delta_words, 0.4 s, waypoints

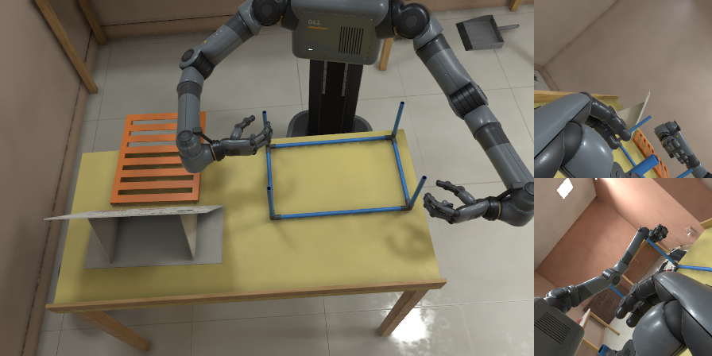R -92 1078 818, 55 0 84, 84 -2 -55, 39, tips 17 19 124, 26 74 124, 6 75 125, -13 40 66. L 389 1100 581, -74 -1 67, 67 0 74, 40, tips 17 -19 124, 26 -75 125, 6 -75 125, -13 -40 66. Base. Camera 2051, -5 86 50, 100 6 0

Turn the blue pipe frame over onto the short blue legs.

R down 79 tipaway 0 close 1t500500500i500500500r500501499 L down 78 tipaway 0 open 1t500500500i500500500r500500500 B500500500
